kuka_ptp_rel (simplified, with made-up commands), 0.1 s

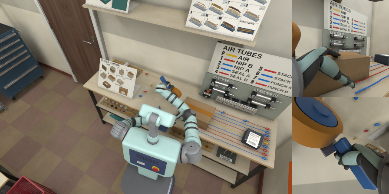R joints 88 8 -51 69 41 -97 -47, 666 66 263, 94 -34 5, 22 49 -84, 0, tips 37 57 84, 17 31 81, 5 23 68. L joints 46 17 -56 101 2 -32 103, 462 -167 94, 8 -87 -48, -88 17 -45, 81, tips 12 11 103, 18 -88 105, 4 -92 105. Torso joints 219. Base. Camera -370 -154 1323, 58 25 -77, 36 -93 -4

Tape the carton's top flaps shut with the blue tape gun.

R: PTP_REL {A1 0.10, A2 -0.05, A3 -0.02, A4 -0.16, A5 0.12, A6 -0.15, A7 -0.21}
L: GRIP(73.3)
